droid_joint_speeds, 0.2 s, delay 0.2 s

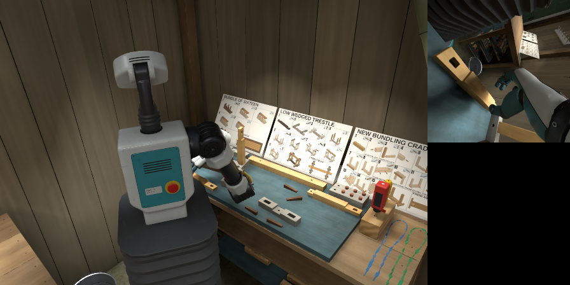R joints 11 24 111 74 -98 -108, 433 -183 97, 49 29 -82, -51 86 0, 44, tips 15 17 124, 24 76 125, 7 76 125, -10 40 66, -21 39 59. Torso joints 422. Base. Camera -913 -9 960, 87 -18 -47, -24 -97 -7

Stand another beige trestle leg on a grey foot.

[-0.04, -0.06, -0.15, -0.09, 0.05, -0.18, 0.54, 0.000, 0.000, 0.000, 0.000, 0.000, 0.000, 0.000, 0.000, 0.000, 0.000, 0.000, 0.000, 0.000, 0.000, 0.000, 0.000, 0.000, 0.000, 0.00]
